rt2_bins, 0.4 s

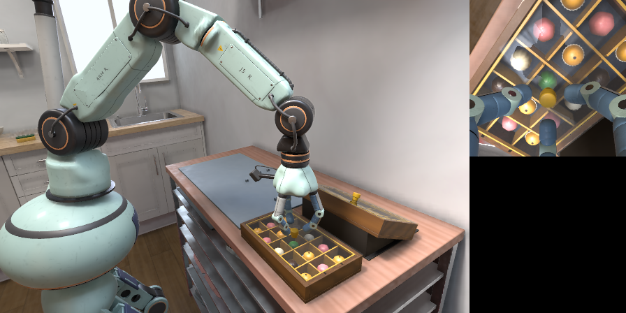R 373 -395 75, -2 -1 -100, 99 15 -2, 36, tips 0 -26 146, 23 13 146, -23 13 146. Base. Camera 28 -789 425, 44 84 -32, 87 -48 -8

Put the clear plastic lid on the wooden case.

0 121 128 187 128 128 128 189 128 128 128 128 128 128 128 128 128 128 128 128
